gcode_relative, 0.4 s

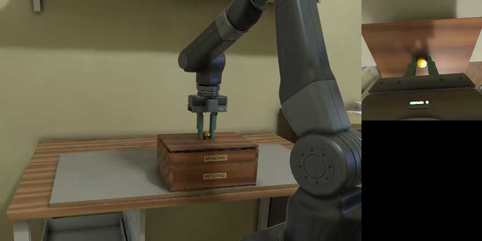R 505 -27 151, -3 1 -100, -25 -97 0, 27. Base. Camera -307 580 421, 82 -52 -22, -53 -85 4

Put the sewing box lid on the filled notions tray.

G91 G1 X-1.6 Y-0.1 Z-2.9 A-0.1 B-1.3 C0.0 S0.0
